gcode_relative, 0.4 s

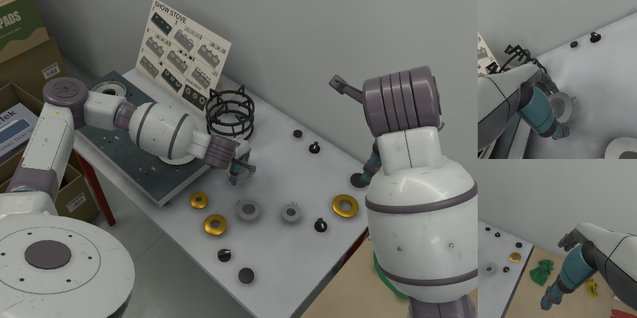R 718 -171 582, 0 0 -100, 100 0 0, 119, tips 21 -14 152, 30 130 154, 6 130 155. L 746 296 43, 1 1 -100, -84 -54 -2, 78, tips 22 -9 153, 30 -106 155, 5 -107 154. Base. Camera 188 -366 1183, 40 48 -78, 77 -63 1

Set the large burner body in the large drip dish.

T2 G91 G1 X-0.2 Y0.2 Z11.7 A0.0 B0.0 C0.0 S62.7
